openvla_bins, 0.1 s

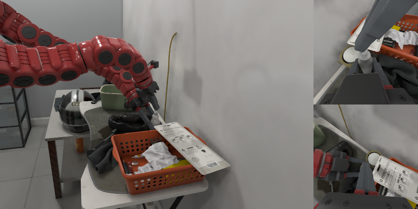R -2 8 921, 30 63 72, 77 29 -57, 0. L -5 86 952, 57 80 -17, -60 27 -75, 37. Camera 525, 6 -92 -39

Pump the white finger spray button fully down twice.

127 131 129 128 128 128 0 128 128 128 128 128 128 99
